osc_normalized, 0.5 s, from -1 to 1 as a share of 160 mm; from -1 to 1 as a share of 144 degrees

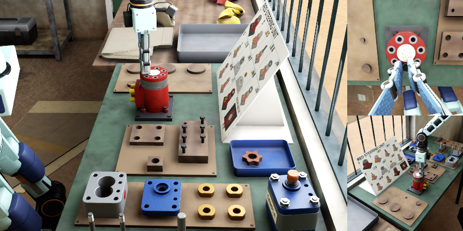R 462 59 968, -1 1 -100, 2 -100 -1, 12. Base. Camera 314 -1095 1527, 16 83 -53, 98 -21 -2

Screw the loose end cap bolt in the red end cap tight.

[-0.015, -0.027, -0.002, 0.000, 0.002, -0.361, 0.89, 0.000, 0.000, 0.000]
